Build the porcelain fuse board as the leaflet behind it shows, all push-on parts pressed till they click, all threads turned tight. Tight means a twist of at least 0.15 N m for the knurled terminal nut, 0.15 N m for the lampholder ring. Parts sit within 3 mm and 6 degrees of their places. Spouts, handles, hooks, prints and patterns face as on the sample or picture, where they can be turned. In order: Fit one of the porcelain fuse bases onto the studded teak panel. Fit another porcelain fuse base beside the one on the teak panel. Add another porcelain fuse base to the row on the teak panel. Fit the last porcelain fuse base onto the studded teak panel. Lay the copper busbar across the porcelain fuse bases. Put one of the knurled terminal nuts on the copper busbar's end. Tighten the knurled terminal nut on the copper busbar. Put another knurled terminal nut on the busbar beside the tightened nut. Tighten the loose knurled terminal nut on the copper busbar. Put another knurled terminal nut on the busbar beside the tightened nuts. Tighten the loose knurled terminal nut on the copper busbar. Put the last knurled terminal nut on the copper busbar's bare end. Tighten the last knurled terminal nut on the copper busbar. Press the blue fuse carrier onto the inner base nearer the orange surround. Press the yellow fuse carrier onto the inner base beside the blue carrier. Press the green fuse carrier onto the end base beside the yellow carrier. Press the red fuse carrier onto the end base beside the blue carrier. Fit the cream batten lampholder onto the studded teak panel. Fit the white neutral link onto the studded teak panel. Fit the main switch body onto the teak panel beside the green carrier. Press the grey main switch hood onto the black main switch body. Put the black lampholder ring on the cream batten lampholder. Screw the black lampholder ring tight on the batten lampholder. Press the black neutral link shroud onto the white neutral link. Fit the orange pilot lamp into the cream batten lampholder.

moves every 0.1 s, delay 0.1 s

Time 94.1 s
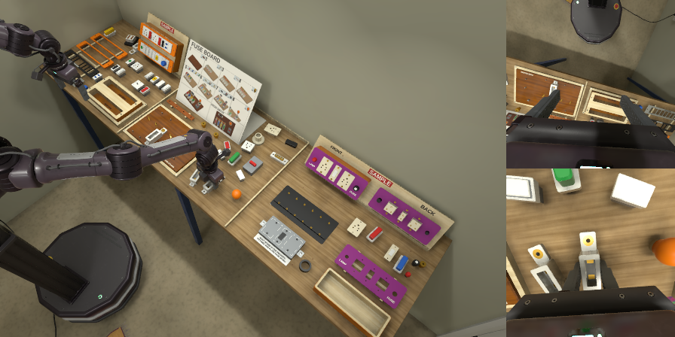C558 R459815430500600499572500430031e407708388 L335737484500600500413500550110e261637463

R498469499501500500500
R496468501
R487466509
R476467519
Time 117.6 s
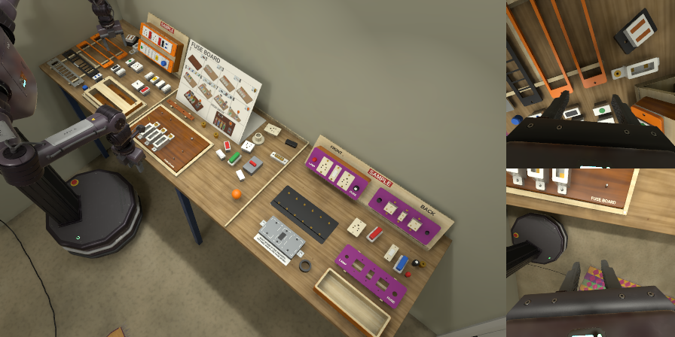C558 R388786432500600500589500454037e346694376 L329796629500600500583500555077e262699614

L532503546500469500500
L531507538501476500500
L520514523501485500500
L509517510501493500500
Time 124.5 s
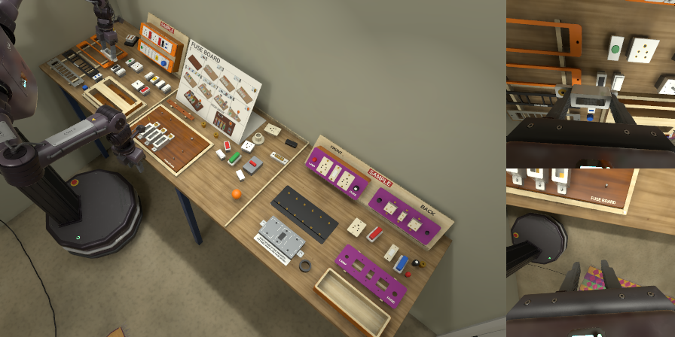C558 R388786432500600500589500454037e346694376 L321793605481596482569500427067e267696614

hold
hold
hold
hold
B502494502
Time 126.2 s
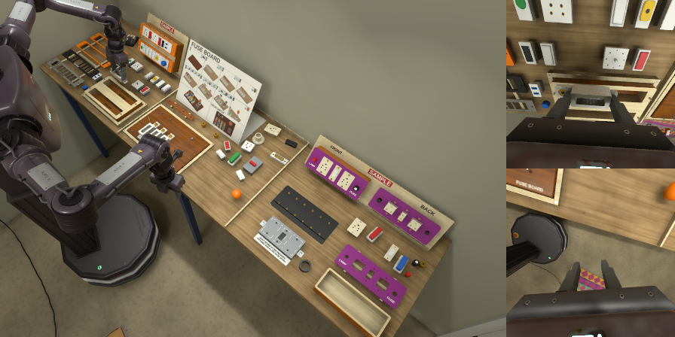C558 R431787401500600501594501465037e397694340 L344793564482597481573500432067e290696566

B509473508
B505484505
B502493502
B501493502
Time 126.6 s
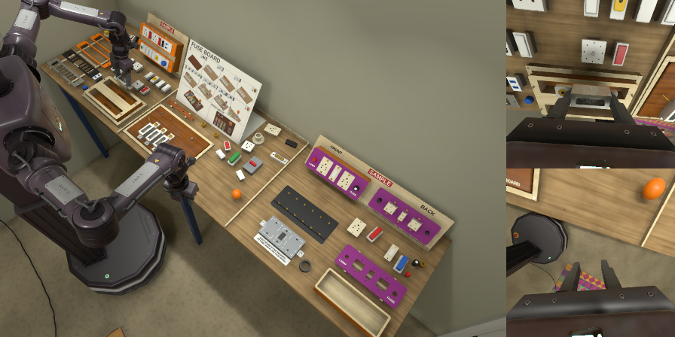C558 R439787396500600501595501467037e405694335 L349793557482597481575500433067e294696559

B503484505
B506472508
B508461510
L504496494501501500500 B509453513
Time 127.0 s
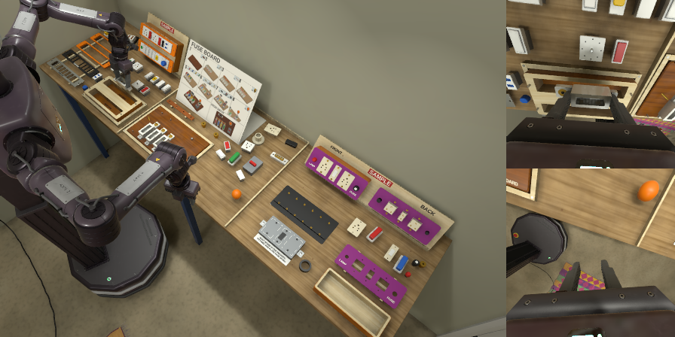C558 R444786394500600500595500469037e413694329 L350794553483596480576499435067e298696550

L501497496 B510447515
B511443516
B512441517
B512441518
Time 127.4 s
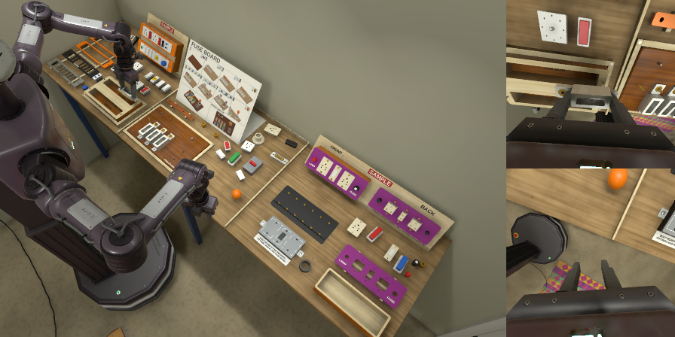C558 R461786379500600500596500473037e433694314 L360793534484597480578500438067e307696530

B512443517
B511447515
B510452513
B508460511
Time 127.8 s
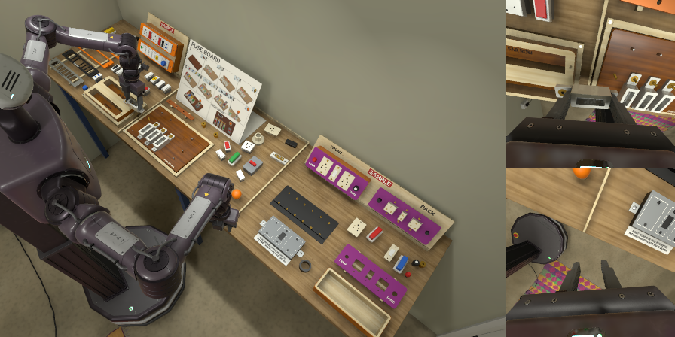C558 R479787367500600501598501478037e453694301 L371793517485597479581500442067e317696511

B506468509
B504478507
B502489504
hold
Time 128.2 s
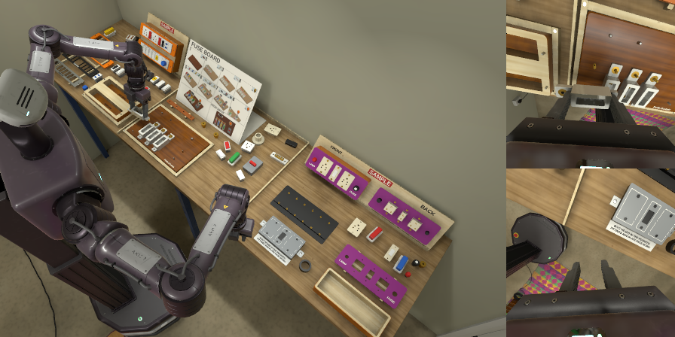C558 R488786361500600501598501481037e462694296 L376793508485597479583500444067e321696502

hold
L497500500500510500500 B500500500
L496499498500522500500
L496498496500531500500
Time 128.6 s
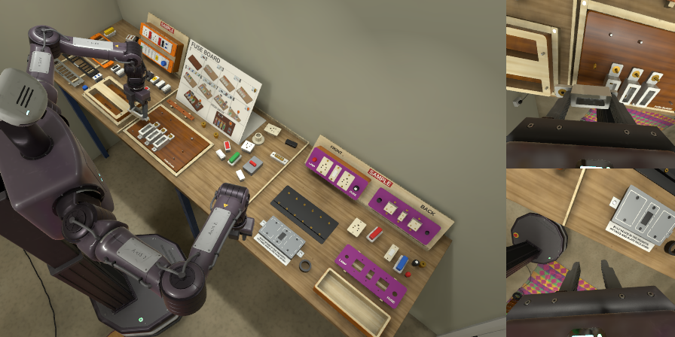C558 R487786362500600500598500481037e462694296 L375793509484597480576499435067e323695503

L495498496501537500500
L494499497501540500500
L493499499500541500500e508492500
L493500499500541500500e505493500
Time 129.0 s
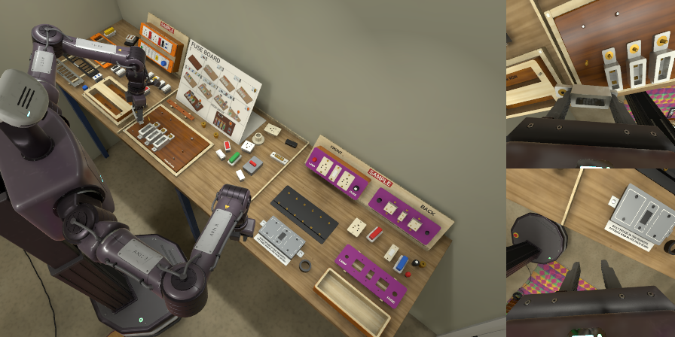C558 R488786361500600500598500481037e462694296 L373793507476597492530500405067e325693503

L494499499500541500500
L495499498500541500500
L496501499500540500500
L496506498500537500500
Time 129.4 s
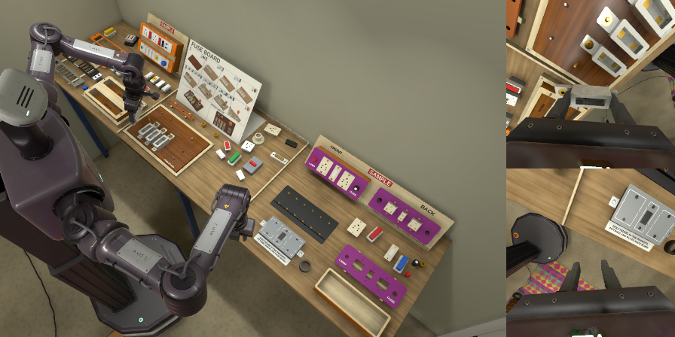C558 R488786362500600500598500481037e462694296 L371793507476597508468500405067e322693502

L496513498500531500500
L497518499500519500500
L499519499500508500500
L500512499
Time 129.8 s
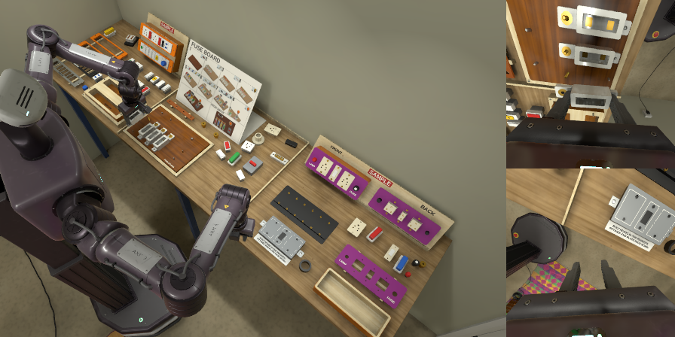C558 R488786361500600500598500481037e462694296 L370800507480597517435500424067e321695502

hold
L499499500
hold
L499499499500500500500
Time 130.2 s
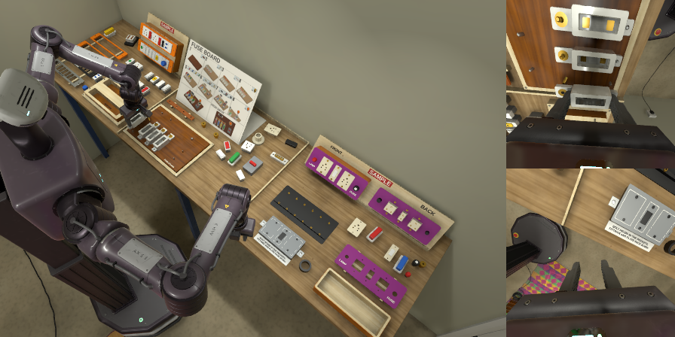C558 R488786362500600500598500481037e462694296 L370802507480597517435500424067e322696502

L501499498500501500500
L504500497
L505500496500501500500
L504501496500501500500
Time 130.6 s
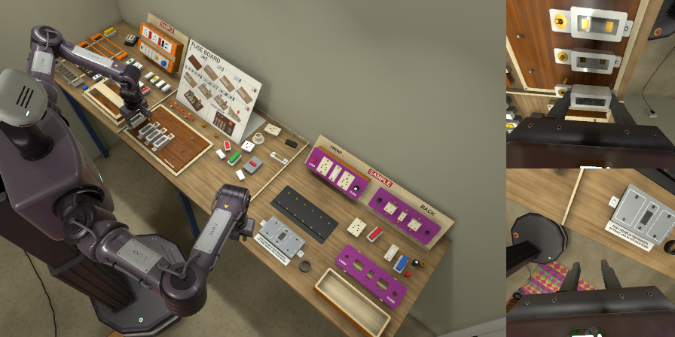C558 R488786362500600500598500481037e462694296 L371802506480597517434500425067e324695503

L502503498
L499505499
hold
hold
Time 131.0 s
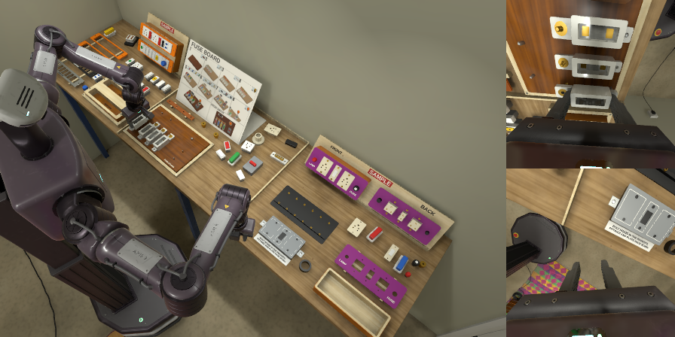C558 R488786361500600500598500481037e462694296 L372804505481597517433500426067e325696503

hold
L499500500e501504500
L499502500e499505500
L499503499e502507501
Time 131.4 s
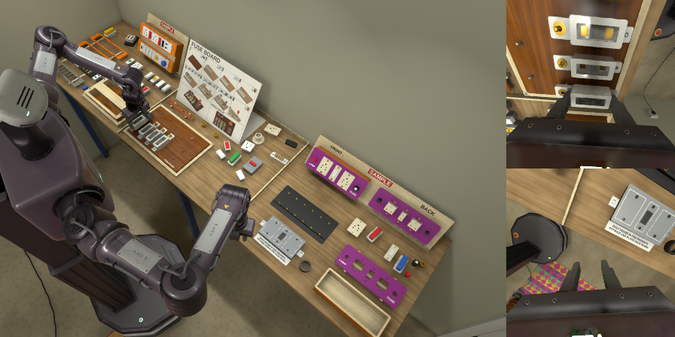C558 R488787361500600500598500481037e462695296 L372805505481597517433500426067e324697503

L499503499e502506501
L498505499e504504501
L499505500
L499504500
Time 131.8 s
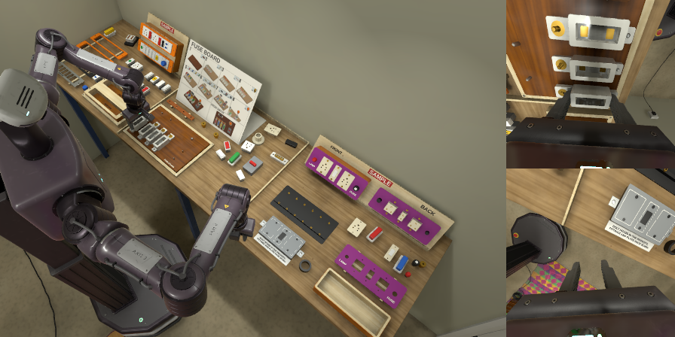C558 R488786362500600500598500481037e462694296 L372807505481597517433500426067e325699503

L499504499
L498504499
L499504499
L499503499
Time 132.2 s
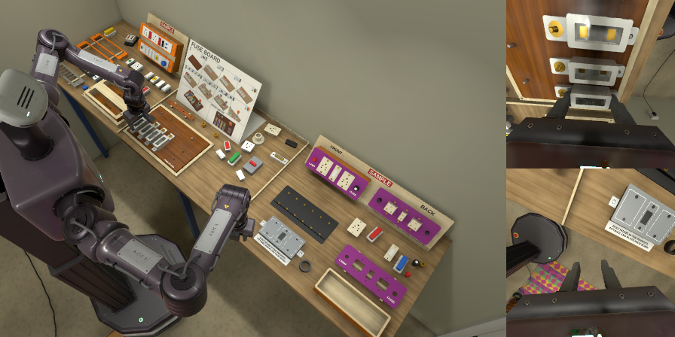C558 R488786361500600500598500481037e462694296 L372809505481597517433500426067e326700503

L499499499
hold
hold
hold
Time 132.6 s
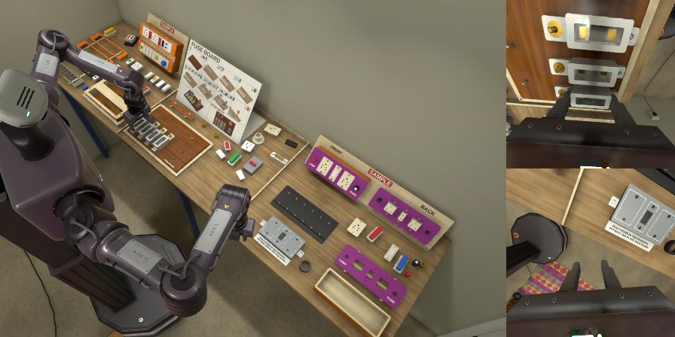C558 R488786362500600500598500481037e462694296 L372809505481597517433500426067e326700503

hold
hold
L499499499500500500510
L499499499500500500507
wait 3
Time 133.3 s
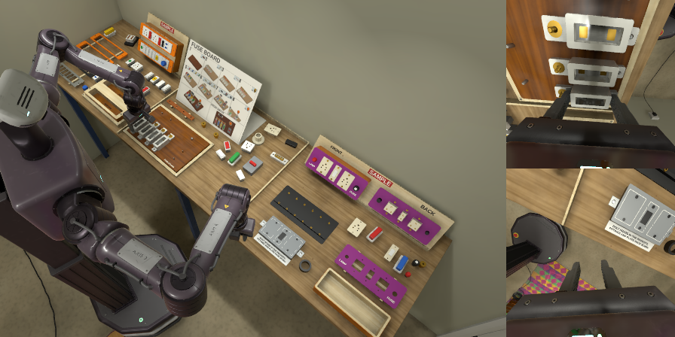C558 R488786361500600500598500481037e462694296 L372809505481597517433500426077e326700503

hold
L499500500
hold
hold
L499488500
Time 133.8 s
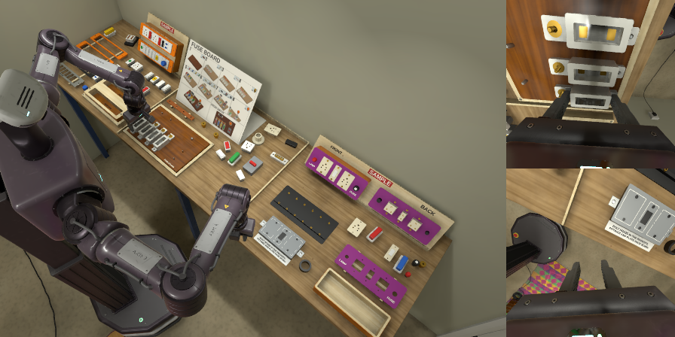C558 R488786361500600500598500481037e462694296 L372809505481597517433500426074e326700503

L500477500500499499500
L504470501499490497500
L509470503497480495500
L515481506496470493500
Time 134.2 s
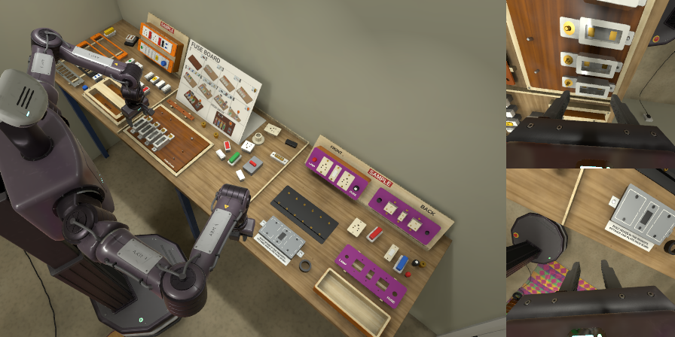C558 R488786361500600500598500481037e462694296 L374797506483598512445501416074e320697502

L519494508496463491460
L521500510497461490460
L520500510498461489460
L520499510500461489500e498500499
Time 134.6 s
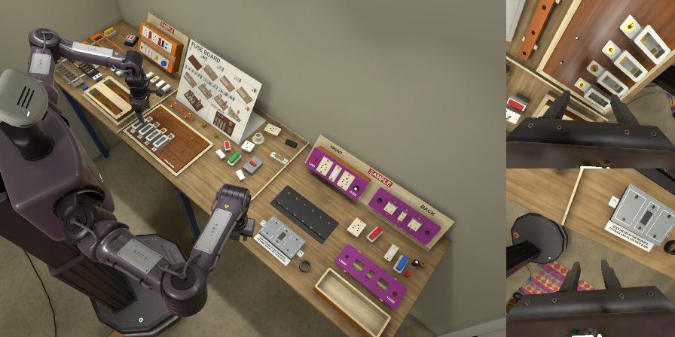C558 R488786362500600500598500481037e462694296 L383796510494600500500500400072e320699502

L520499511502461489460
L521498512504461489469
L520499513506460490500
L520500513507460491500
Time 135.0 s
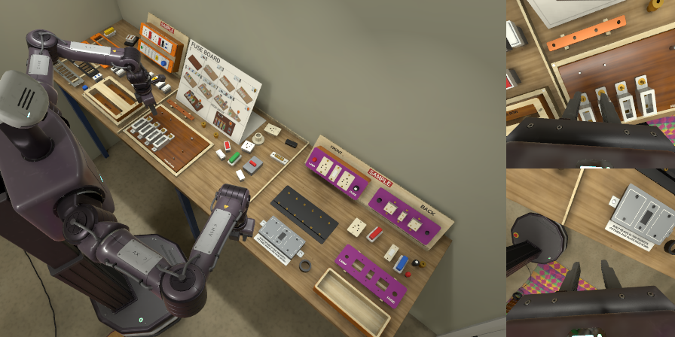C558 R488786361500600500598500481037e462695296 L392796516508599507557501418026e318699502

L520499514508460491500
L518498514509461493500
L517498514510461495500e531497505
L517498514511460496500
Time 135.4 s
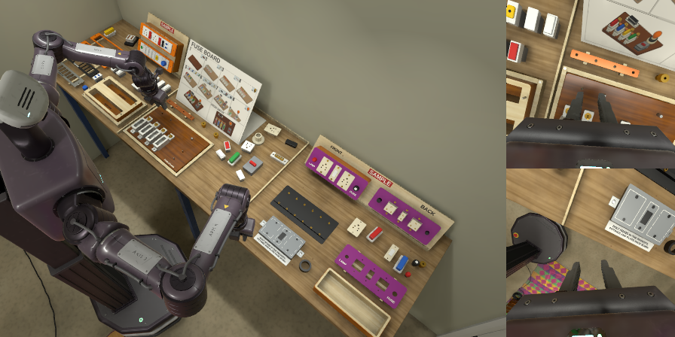C558 R488786362500600500598500481037e462694296 L401796522509596525593501464026e326700503

L516499514511460498500
L514499513511460500500
Re501499502 L514498512512460501500e565500493
L512499511511460503500e574493484
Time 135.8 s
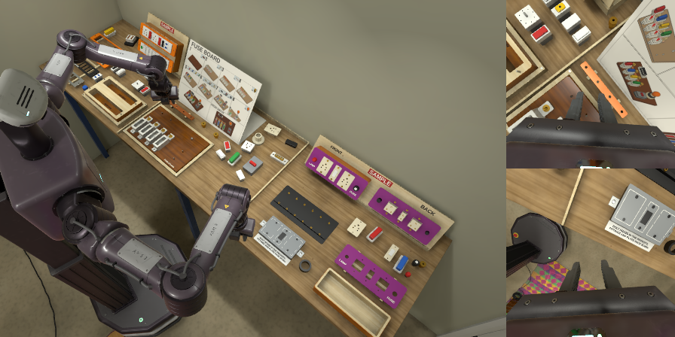C558 R488786362500600500598500481037e462694296 L408796528489590541597501523026e349700503

L512498512511461504500e578495475
L510502510509466505500e570509470
L508510506507472505500e561521465
L504517503504481503500e543526470
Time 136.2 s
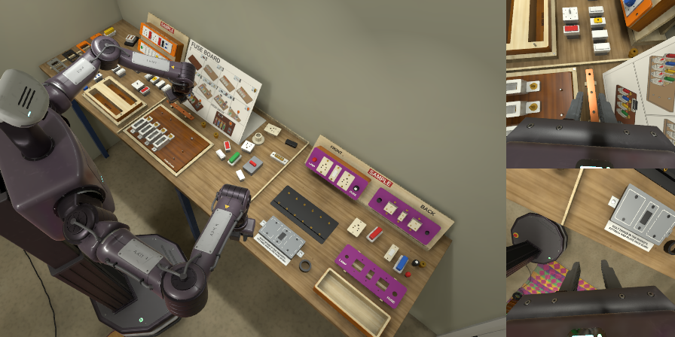C558 R488786361500600500598500481037e462694296 L413798533461583540573501569026e378703491

L502519501502491501500e524525479
L498514501e512516488
L498506500e506506493
Le502505497
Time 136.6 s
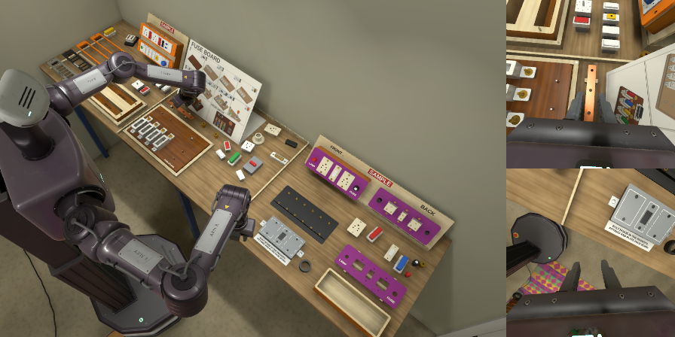C558 R488786361500600500598500481037e462694296 L414804533457582538567501574026e385708486

hold
hold
hold
L498499500
hold
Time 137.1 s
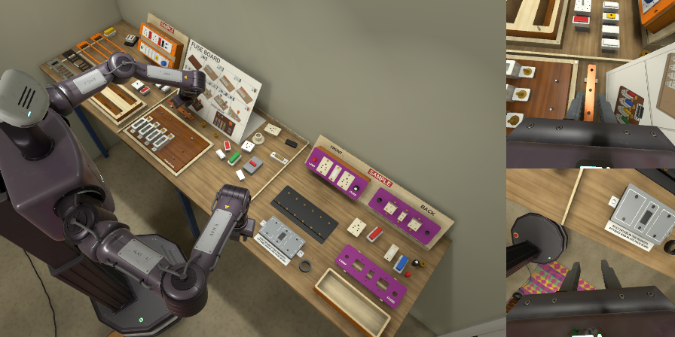C558 R488786361500600500598500481037e462694296 L414804533457582538567501574026e384709486

L497499501
hold
L497499500
hold
hold
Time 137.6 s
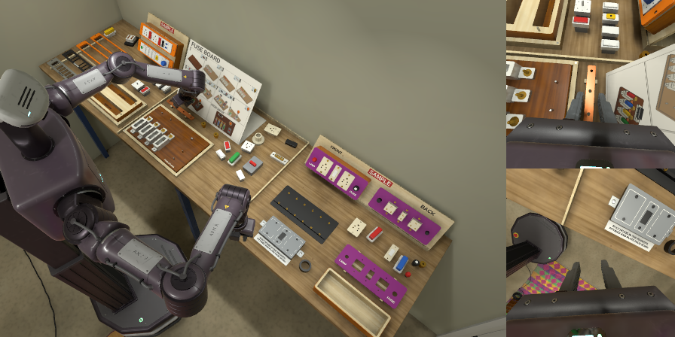C558 R488786361500600500598500481037e462694296 L413804534457582538567501574026e384709486

L499508499
L499516498501500499500
L499519498
L499515499
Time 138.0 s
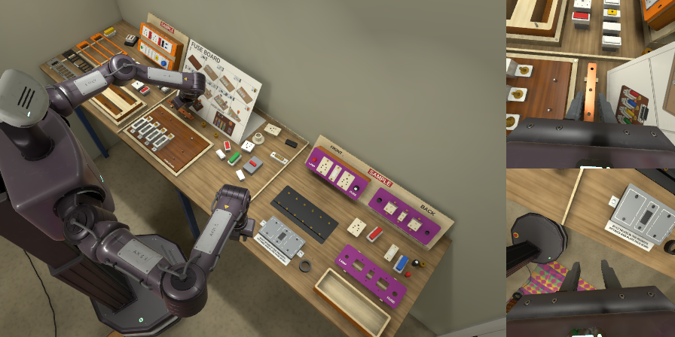C558 R488786361500600500598500481037e462694296 L413808533457582539567500574026e385713485

L499508499
L498502499
hold
L497499499500500500474
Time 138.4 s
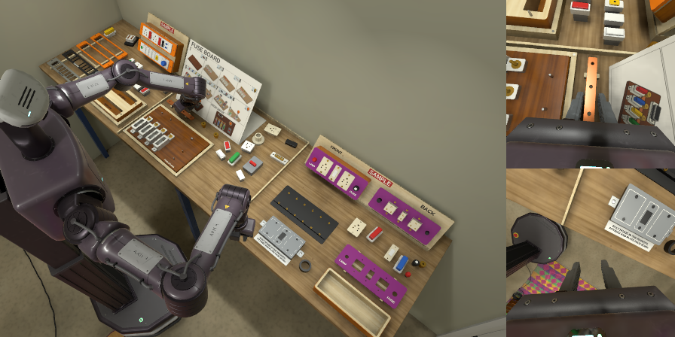C558 R488786361500600500598500481037e462694296 L414812533457582539567500574026e386715484

hold
L498499500
hold
hold
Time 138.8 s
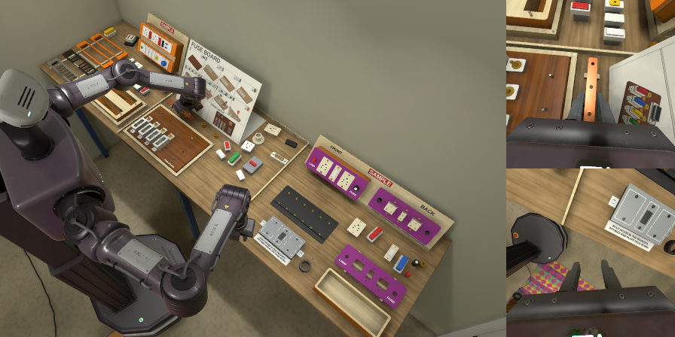C558 R488786361500600500598500481037e462694296 L414812533457582539567500574019e386715484

hold
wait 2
L498485500
L497470499
L493461493e492467512
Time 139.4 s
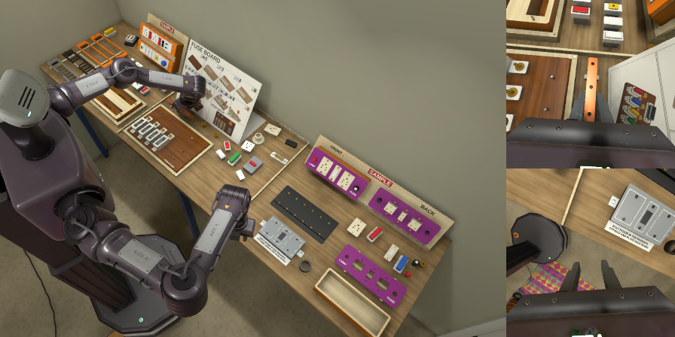C558 R488786361500600500598500481037e462694296 L414806533458582539567500574019e384710486

L488462484e490460510
L479474471e486465510
L470488460e485474509
L467497455e486482507
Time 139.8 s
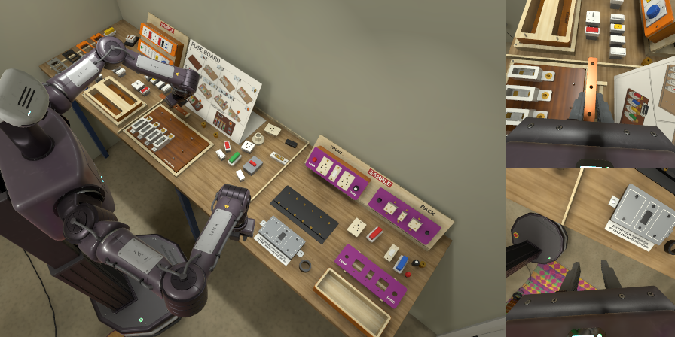C558 R488786361500600500598500481037e462694296 L406795521458582539567499574019e376694492

L469501456e492487503
L474508462e499491499
L480514471e505499497
L488519483e509508496
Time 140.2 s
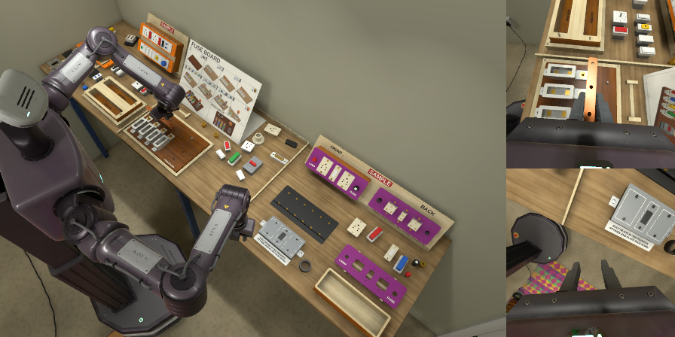C558 R488786361500600500598500481037e462694296 L395798505458582539567499574019e374690493

L494519493
L498512499
hold
hold
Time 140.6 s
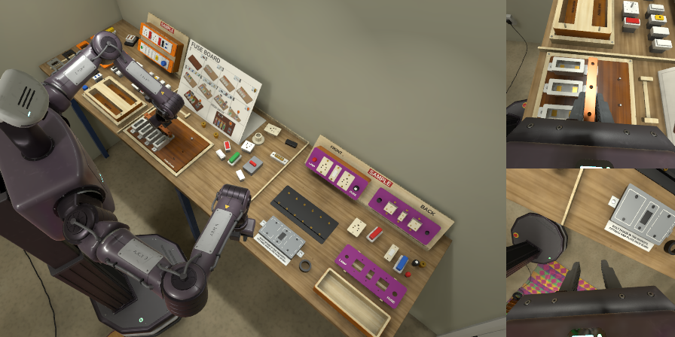C558 R488786361500600500598500481037e462694296 L393803504457582539567500574019e376693492

hold
L499499499
hold
hold
L500500500
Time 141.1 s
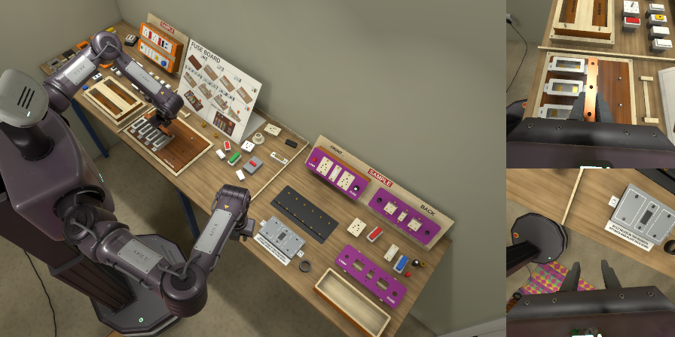C558 R488786361500600500598500481037e462694296 L393803504457582539567500574019e376693492

hold
hold
hold
L500500499
L500502498500499500500
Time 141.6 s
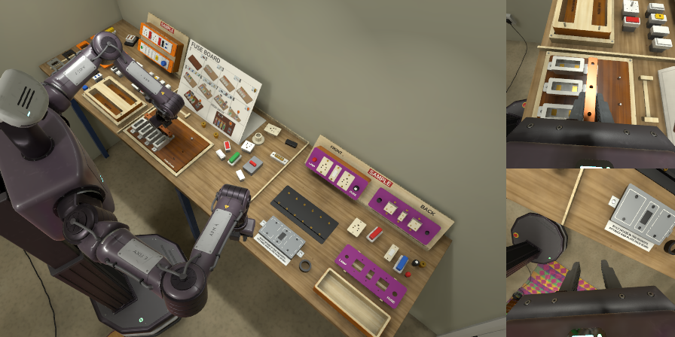C558 R488786361500600500598500481037e462694296 L394804503457582539567500574019e376693492

L500505499
L499507500
L499505500
hold
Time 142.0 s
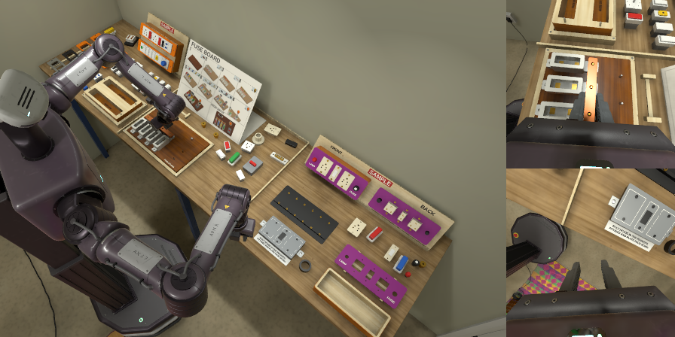C558 R488786361500600500598500481037e462694296 L394806503457582538566500575019e377695491

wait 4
L498499500
hold
hold
hold
L499499500500500500510
L499499500500500500506
hold
hold
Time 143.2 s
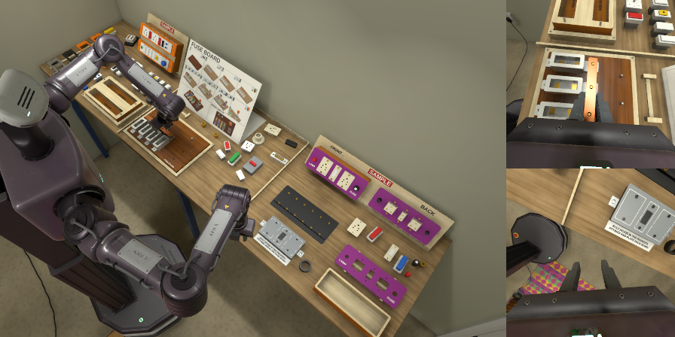C558 R488786361500600500598500481037e462694296 L394806503457582538566500575019e377695491

hold
hold
hold
hold
L498494500
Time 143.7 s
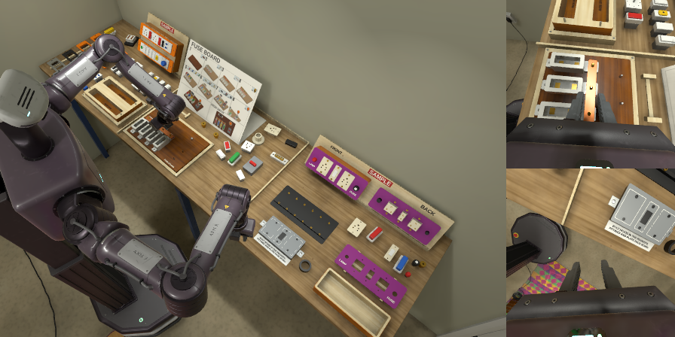C558 R488786361500600500598500481037e462694296 L394806503457582538566500575025e377695491

L498486502500502500500
L499476514501510500500
L499471529502520502500
L500480543503531503500
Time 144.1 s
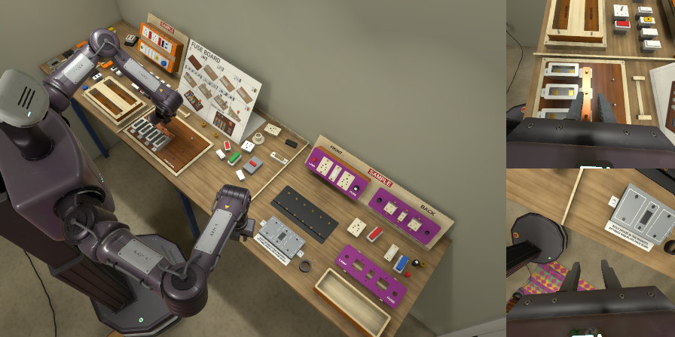C558 R488786361500600500598500481037e462694296 L394797509463581546577500563025e372688493

L501493551504538503506e473489511
L501499551505538502500e460500517
L502499547505536500500e445507520
L502499542505532500500e435513518
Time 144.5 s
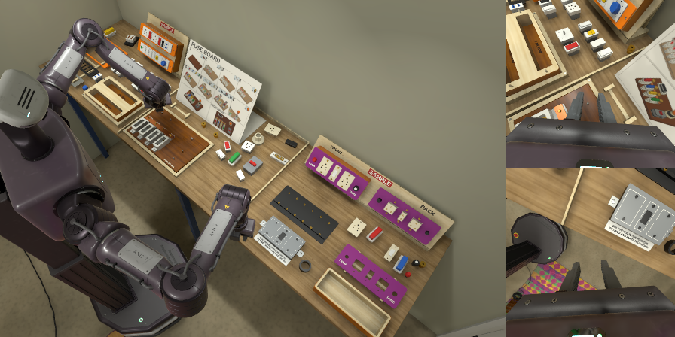C558 R488786361500600500598500481037e462694296 L396795531491576564599501513027e355686500

L502499535505528499500e433516512
L502499531504525499500e435517505
L502498530504524499500e437520499
L503498531504525498500e443519494
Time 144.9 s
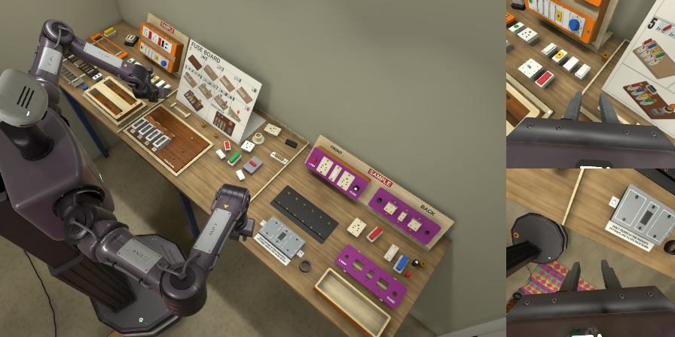C558 R488786361500600500598500481037e462694296 L397795545517573567597501474031e326693503

L503498533504527497500e453518491
L505498534504527497500e467516492
L512498540504528497500e488514498
Re501500501 L522498548504530497500e512512504
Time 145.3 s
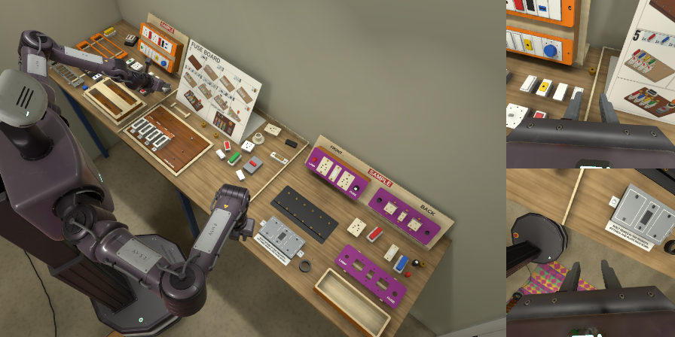C558 R487786361500600500598500481037e462694296 L400795561544568558579500439031e312700500

Re501500501 L529500547503525497500e531514509
L532504539502517497500e541519509
L525511524501509498500e536521506
L513517510500504499500e526518502
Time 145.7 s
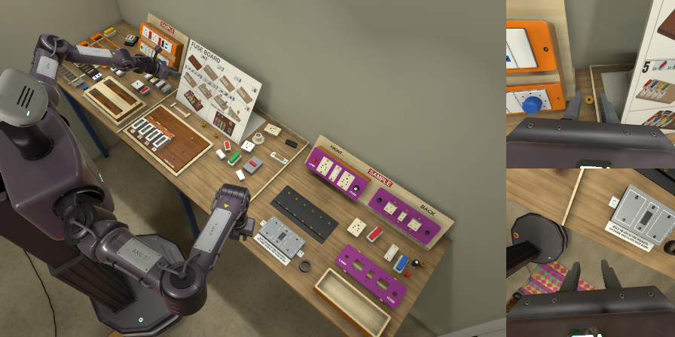C558 R488786362500600500598500481037e462694296 L413797578561565546560500420031e325707503

L504513502e516513501
hold
hold
hold
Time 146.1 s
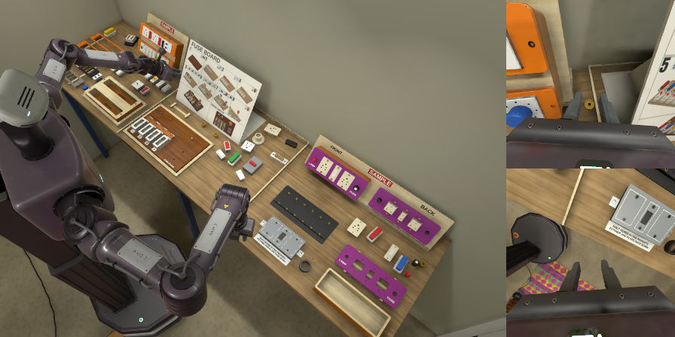C558 R487786362500600500598500481037e462694296 L414801579562565545559500419031e328709503

hold
hold
L500499499
L500499498
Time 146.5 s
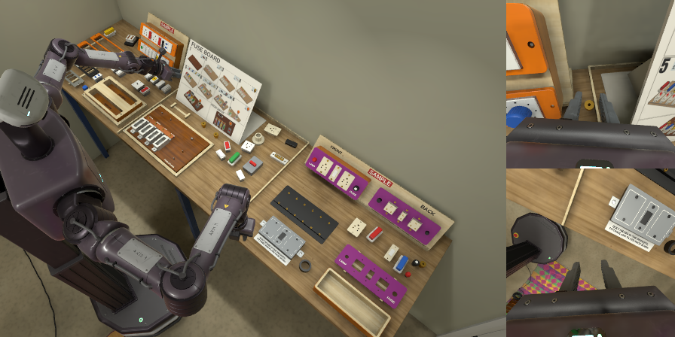C558 R488786362500600500598500481037e462694296 L414801579562565545559500419031e328709503

hold
L500499499
hold
hold
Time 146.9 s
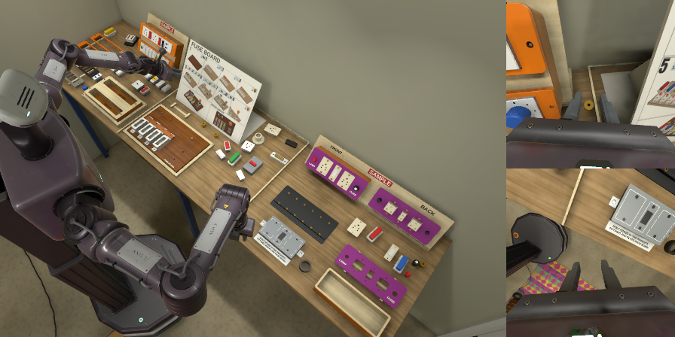C558 R488786362500600500598500481037e462694296 L414801579562565545559500419031e329710503

L499499499
L499501499
L499504499
L499505499
L499504499
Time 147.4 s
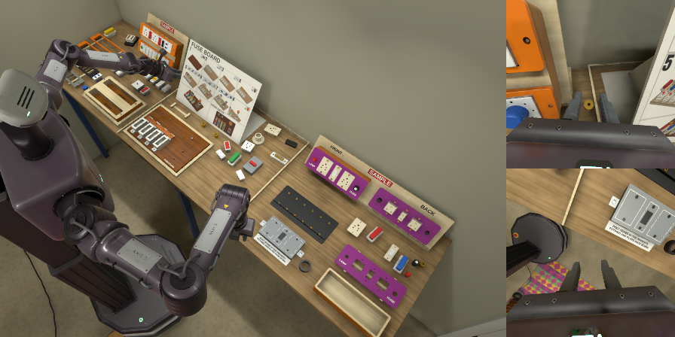C558 R488786362500600500598500481037e462694296 L414802579562565545559500419031e329710503

L499504499
L499505499
L499505499
L499504499
